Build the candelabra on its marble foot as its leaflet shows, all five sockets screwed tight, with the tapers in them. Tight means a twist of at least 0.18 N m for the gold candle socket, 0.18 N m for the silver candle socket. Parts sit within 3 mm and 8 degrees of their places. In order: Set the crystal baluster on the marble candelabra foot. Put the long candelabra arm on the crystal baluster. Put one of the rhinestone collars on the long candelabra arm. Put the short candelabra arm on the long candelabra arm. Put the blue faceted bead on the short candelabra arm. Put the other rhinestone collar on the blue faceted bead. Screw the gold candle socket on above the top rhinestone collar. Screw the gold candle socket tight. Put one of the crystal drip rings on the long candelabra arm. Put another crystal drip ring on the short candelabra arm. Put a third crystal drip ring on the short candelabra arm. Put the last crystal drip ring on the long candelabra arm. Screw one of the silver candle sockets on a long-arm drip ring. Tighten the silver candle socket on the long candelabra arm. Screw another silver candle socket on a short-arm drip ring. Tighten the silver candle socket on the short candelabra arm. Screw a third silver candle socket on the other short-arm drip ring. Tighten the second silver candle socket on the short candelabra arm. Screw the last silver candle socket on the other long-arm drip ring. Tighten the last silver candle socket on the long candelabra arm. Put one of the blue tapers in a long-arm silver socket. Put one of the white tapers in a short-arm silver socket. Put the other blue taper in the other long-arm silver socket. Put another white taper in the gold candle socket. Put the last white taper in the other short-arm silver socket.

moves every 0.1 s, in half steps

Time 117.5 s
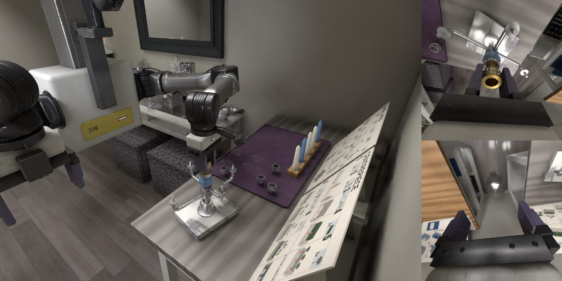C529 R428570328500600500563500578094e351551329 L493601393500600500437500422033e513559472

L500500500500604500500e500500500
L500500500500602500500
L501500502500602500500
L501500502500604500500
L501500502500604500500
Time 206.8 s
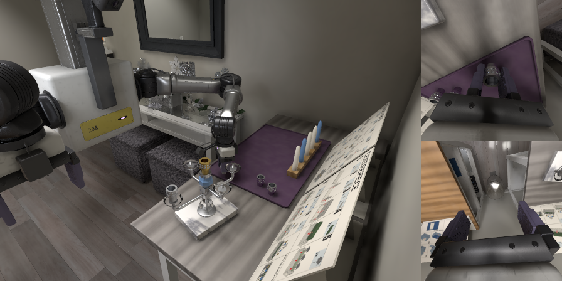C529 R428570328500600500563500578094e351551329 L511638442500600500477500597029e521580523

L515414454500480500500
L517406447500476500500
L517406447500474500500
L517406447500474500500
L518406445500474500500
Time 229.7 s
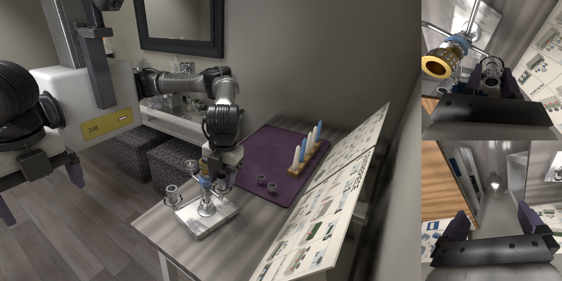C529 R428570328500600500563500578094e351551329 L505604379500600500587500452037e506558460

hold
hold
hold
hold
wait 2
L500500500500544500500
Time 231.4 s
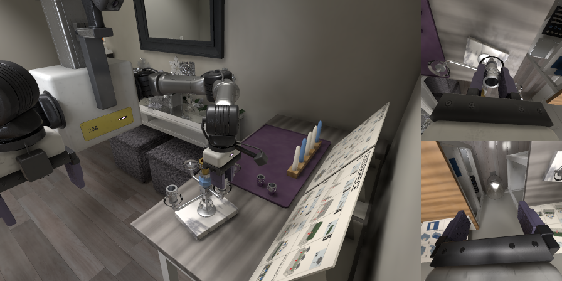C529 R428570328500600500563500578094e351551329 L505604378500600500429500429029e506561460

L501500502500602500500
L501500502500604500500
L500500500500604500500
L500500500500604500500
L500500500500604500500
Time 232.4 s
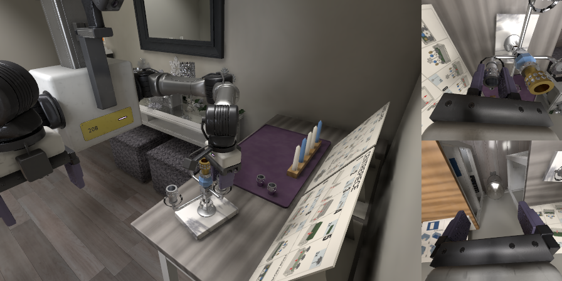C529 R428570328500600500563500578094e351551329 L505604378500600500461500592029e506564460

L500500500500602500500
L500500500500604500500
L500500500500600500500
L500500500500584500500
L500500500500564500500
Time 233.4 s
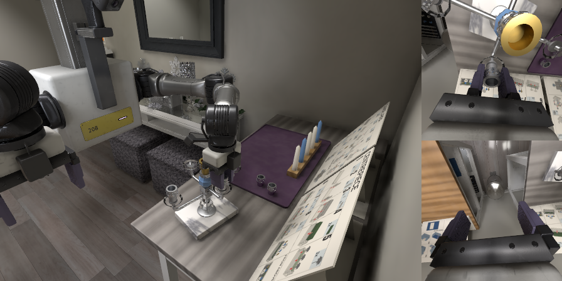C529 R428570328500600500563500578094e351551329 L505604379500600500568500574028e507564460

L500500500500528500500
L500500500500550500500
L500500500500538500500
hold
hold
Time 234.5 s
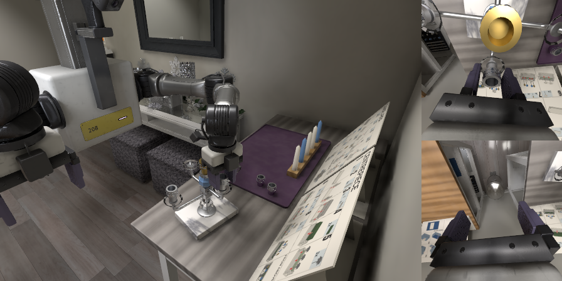C529 R428570328500600500563500578094e351551329 L505604378500600500583500555042e507565460

hold
hold
L501478502
L506454506500498500500
L526436518500490500500
L545434537500482500506
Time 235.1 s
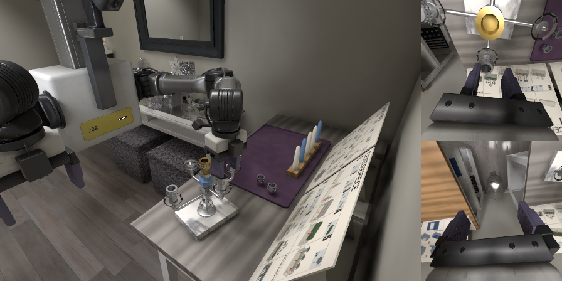C529 R428570328500600500563500578094e351551329 L509594381500600500581500559042e507560462

L561460552500476500500
L572498559500470500500e529492557
L572536557501470502500e529512557
L566558553500472500500e527528552
L561572550502474499500e523538547
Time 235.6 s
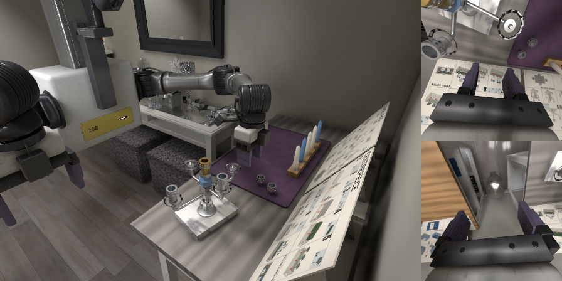C529 R428570328500600500563500578094e351551329 L527600396500600500562500578048e514560476

L558574549500476500500
L557576547500478500500
L557578545500478500500
L554580544500478500500
L554578544500476500500
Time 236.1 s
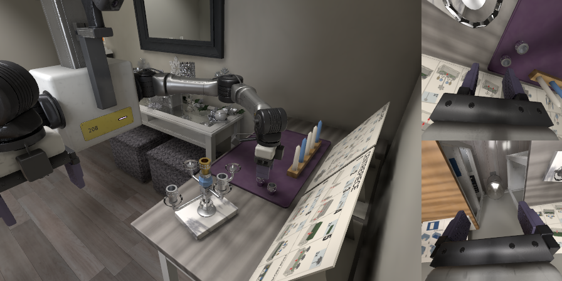C529 R428570328500600500563500578094e351551329 L543621409500600500544500590048e519572487

L548570540500480500500
L542560534500482500500
L530542523499488498500
L518526515499492498500
L509512507
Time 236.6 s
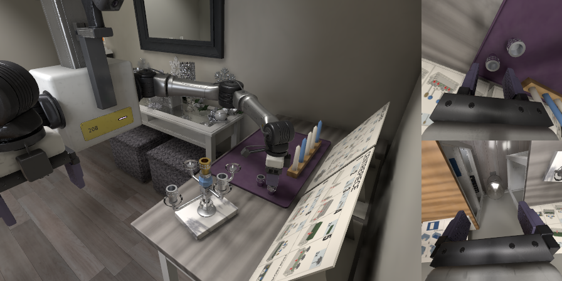C529 R428570328500600500563500578094e351551329 L551633416500600500532500595048e520579491

L503508503
hold
hold
hold
L500514500
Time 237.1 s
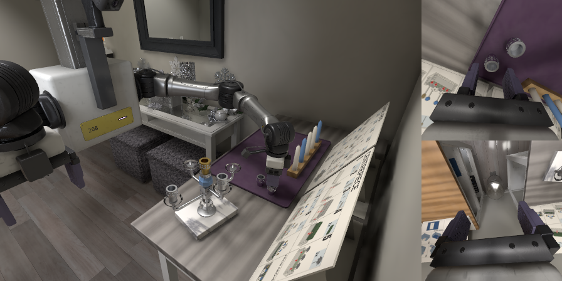C529 R428570328500600500563500578094e351551329 L552634416500600500532500595048e520579491

L500530500
L500540500
L500538500
L500532500
L500522500
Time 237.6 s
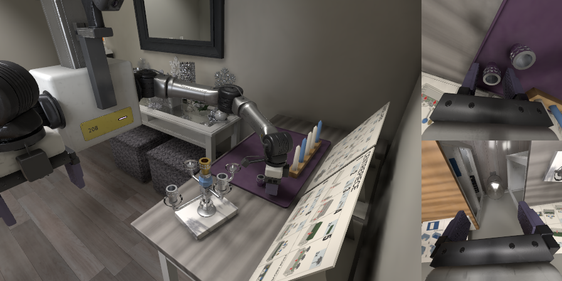C529 R428570328500600500563500578094e351551329 L551644416500600500532500595048e519584490

hold
hold
L502500499500500500460
L500500500500500500460
L500500500500500500460
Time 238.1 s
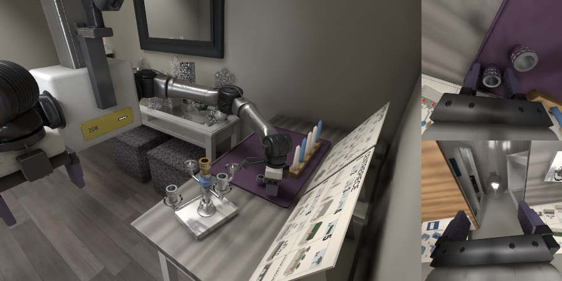C529 R428570328500600500563500578094e351551329 L552644416500600500532500595043e519584490

L501500502500500500460
L500500500500500500466
hold
hold
hold
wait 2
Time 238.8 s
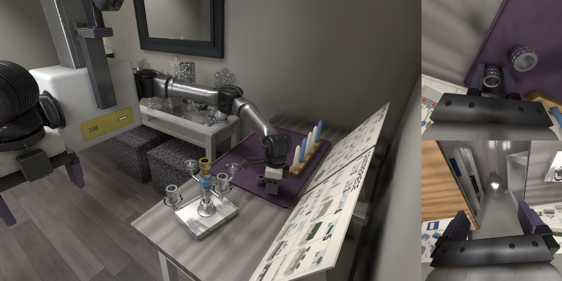C529 R428570328500600500563500578094e351551329 L552644416500600500532500595029e519584490

L497478499500498500500
L494452496500496500500
L490426489500492500500
L481410483501490502500
L477400478501488502500
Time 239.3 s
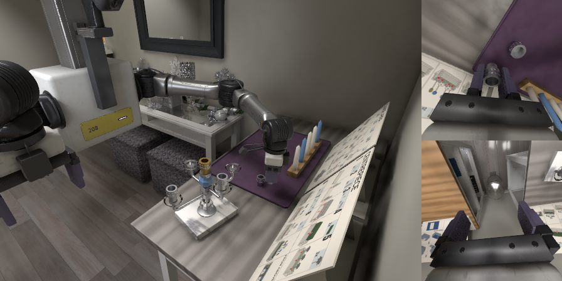C529 R428570328500600500563500578094e351551329 L548627413500600500526500597029e520577490

L475398477500486500500
L475398477500486500500
L475398477500486500500
L475398477500486500500
L473398478500486500500
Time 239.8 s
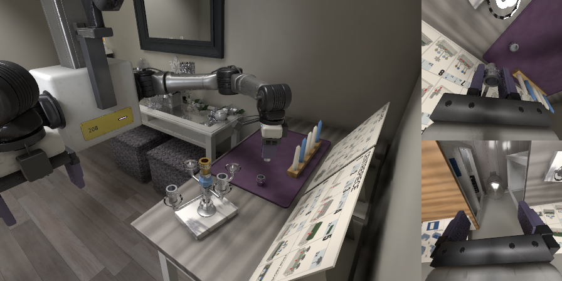C529 R428570328500600500563500578094e351551329 L542602408501600500514500599029e518564486

L465404481501482502500
L455412482501478502500
L443440489500472500500
L432468495500466500500
L429492502500462500500e502486512
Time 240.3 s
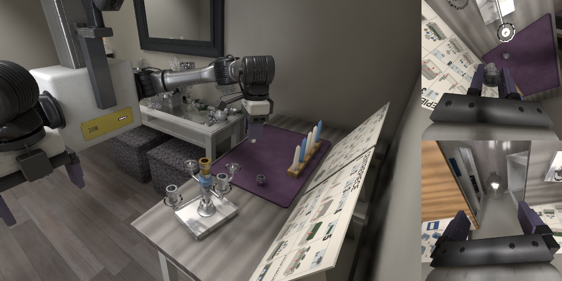C529 R428570328500600500563500578094e351551329 L528582404500600500490500599029e516554483

L427508505501462502500
L426520508501462502500
L427526509501462502500
L425530510500464500500
L425532510500464500500
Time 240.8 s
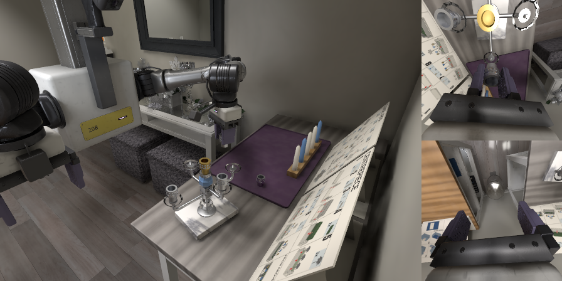C529 R428570328500600500563500578094e351551329 L508587406501600500456501590029e517554487

L425532510501462502500
L428532511501462502500
L429532511500464500500
L431530510500466500500
L445524507501472502500e497498491
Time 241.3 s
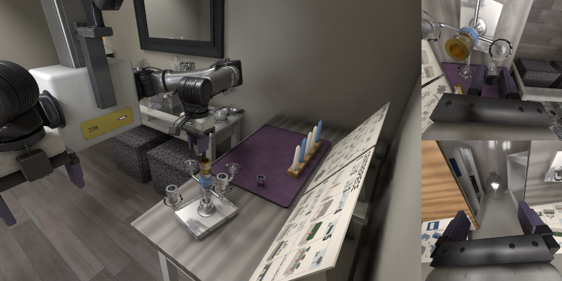C529 R428570328500600500563500578094e351551329 L487597410501600500426500567029e517556485

L463516505499480503500
L482506502
L494502502500498500500
L500500500
hold
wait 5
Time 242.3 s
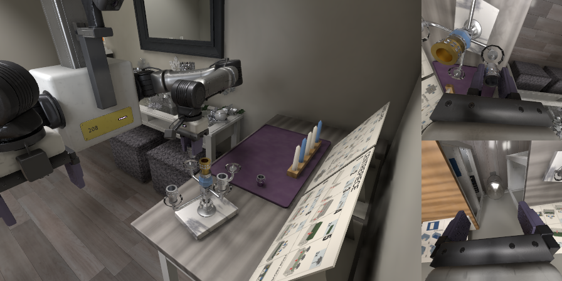C529 R428570328500600500563500578094e351551329 L483598410500600500422500563029e517556485

L493506492
L488510483502500499500
L491512486
L496512495
L501512502
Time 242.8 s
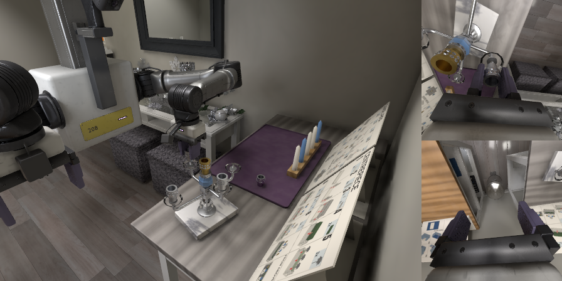C529 R428570328500600500563500578094e351551329 L481600408501600501422500563029e516557481

L501512502
L500512500
L500512500
L500508500
hold
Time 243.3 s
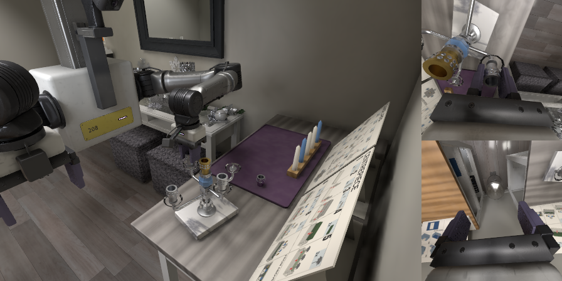C529 R428570328500600500563500578094e351551329 L482603408501600501422500563029e516559481

hold
L500502500500544500500
L500502500500588500500
L500502500500604500500
L500502500500606500500
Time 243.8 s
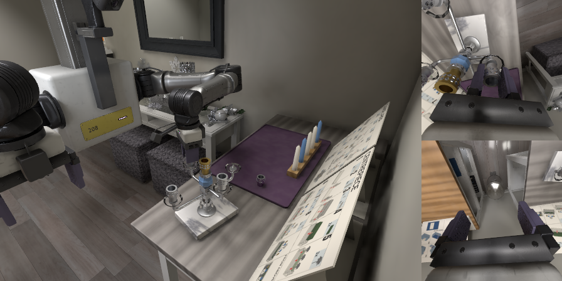C529 R428570328500600500563500578094e351551329 L482603408501600500473500596029e517560481

L500502500500608500500e500504500
L500502500500606500500
L500502500500606500500
L500502500500606500500
L500502500500606500500
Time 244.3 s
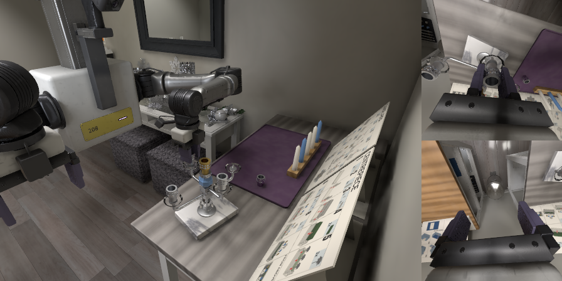C529 R428570328500600500563500578094e351551329 L482603408501600499567500575029e517563481

L500502500500606500500
L500502500500606500500e500502500
L500502500500606500500
L501502502500604500500
L501502502500598500510
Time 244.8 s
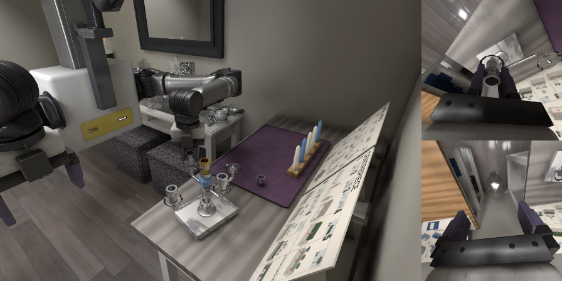C529 R428570328500600500563500578094e351551329 L481603408500600499599500485029e517564481

L501502502500562500508
L501502502500522500500
hold
hold
hold
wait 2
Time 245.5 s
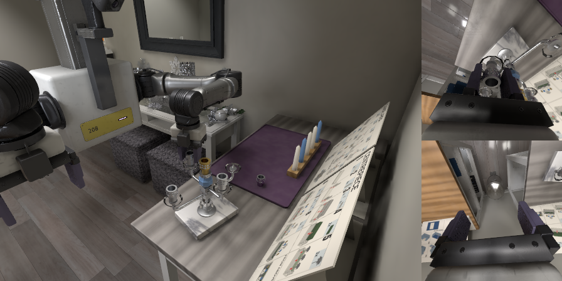C529 R428570328500600500563500578094e351551329 L481604408500600499594500467037e517565481

L500500500501454502500
L500500500501408502500
L500500500500392500500
L500500500500392500500e501488502
L500500500501392502500
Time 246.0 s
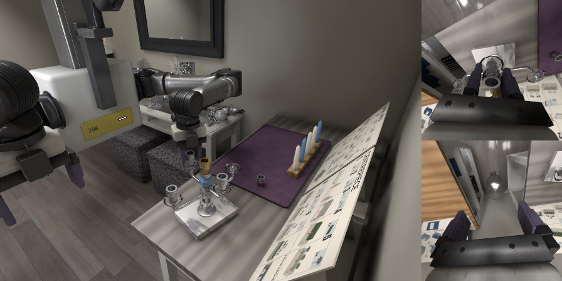C529 R428570328500600500563500578094e351551329 L481604408500600499591500540037e517564482

L500500500501392502500
L500502500501392502500
L500498500500392500500e498486501
L500500500502390499500
L500498500501392502500
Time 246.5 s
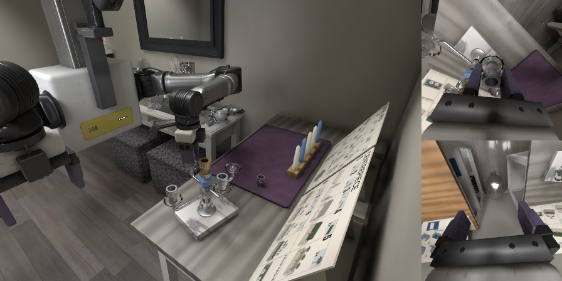C529 R428570328500600500563500578094e351551329 L481604408500600500513500599037e517562482

L500498500501392502500
L500500500500392500500
L500500500500392500500
L500500500500392500500e498484501
L500500500500390500500
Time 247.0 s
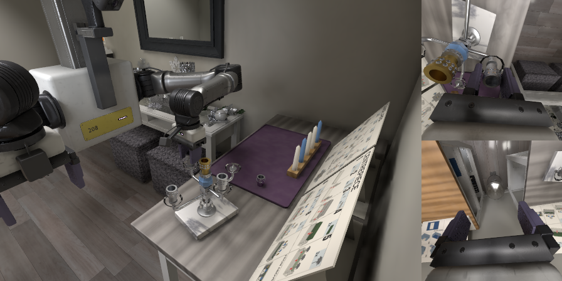C529 R428570328500600500563500578094e351551329 L482604408500600499422500562037e517559482

L500500500500392500500
L500500500501392502500
L500500500501392502500
L500500500500392500500e498486501
L500500500500392500500
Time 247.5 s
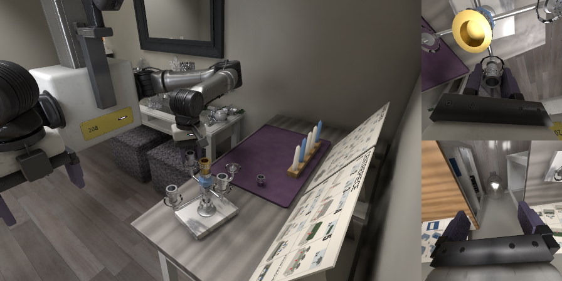C529 R428570328500600500563500578094e351551329 L482604408500600499406500465037e516556482

L500500500500392500500
L500500500502390499500
L500498500500392500500e496480499
L500498500500392500500
L500500500501390502500
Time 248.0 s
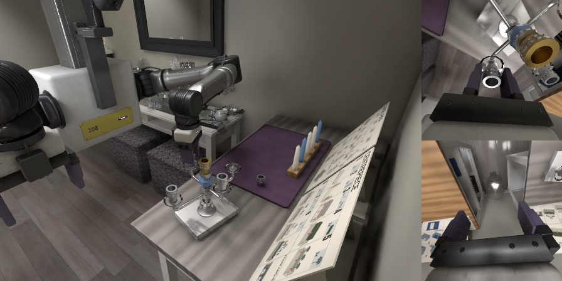C529 R428570328500600500563500578094e351551329 L482603408500600500481500402037e515552482

L499500498501390502500
L500500500500392500500
L500500500500400500463
L500500500500438500500
hold
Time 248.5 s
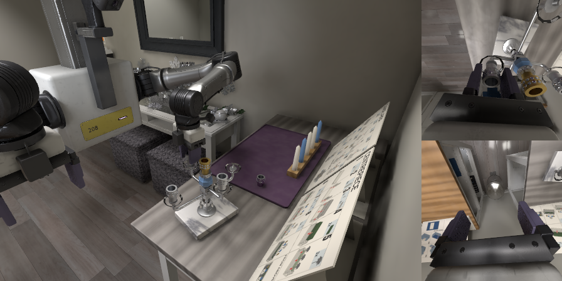C529 R428570328500600500563500578094e351551329 L482604408500600500563500422037e515549482

hold
L500500500500500500500
L500500500
hold
hold
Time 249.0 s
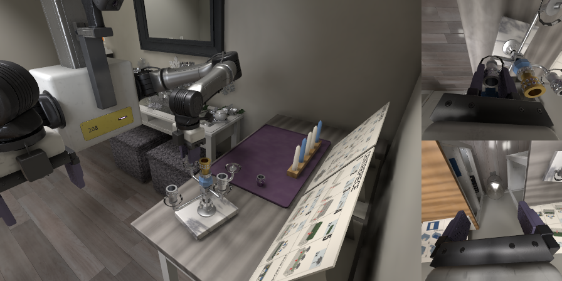C529 R428570328500600500563500578094e351551329 L481604408500600500565500424029e515549482

L500500500500546500500e500500500
L500500500500592500500
L500500500500608500500
L500500500500608500500
L500500500500608500500
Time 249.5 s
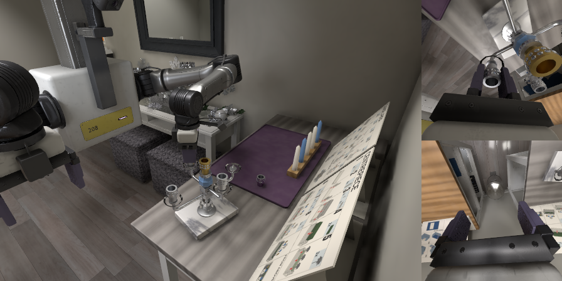C529 R428570328500600500563500578094e351551329 L481604408500600500496500400029e515552482

L500500500500610500500
L500500500500610500500e502510499
L500500500500608500500
L500500500500608500500
L500500500500610500500
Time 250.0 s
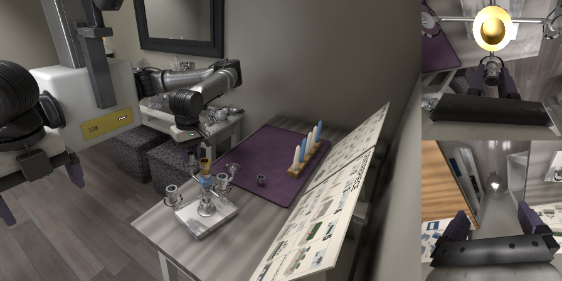C529 R428570328500600500563500578094e351551329 L481604408500600500408500461029e516556482

L500500500500610500500
L500500500500608500500e500504500
L500500500500608500500
L500500500500610500500
L500500500500610500500
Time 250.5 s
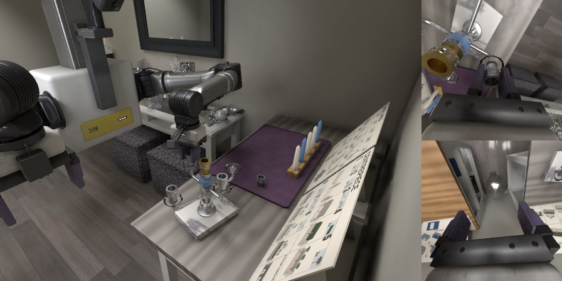C529 R428570328500600500563500578094e351551329 L481604408500600500419500559029e516559481

L500500500500608500500
L500500500500610500500
L500500500500610500500e503508503
L500500500500608500500
L500500500500608500500
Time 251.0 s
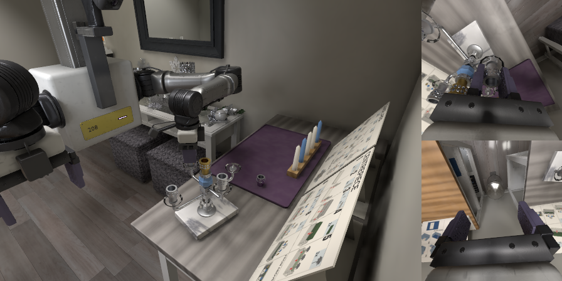C529 R428570328500600500563500578094e351551329 L481604408501600500509500600029e517562481

L500500500500610500500
L500500500500610500500e500504500
L500500500500610500500
L500500500500610500500
L500500500500608500500
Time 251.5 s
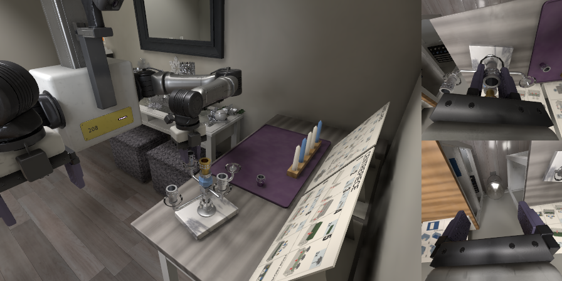C529 R428570328500600500563500578094e351551329 L481604408500600500590500543029e517564481

L500500500500608500500
L500500500500610500500
L500500500500602500510e500502500
L500500500500562500508
L500500500500522500500
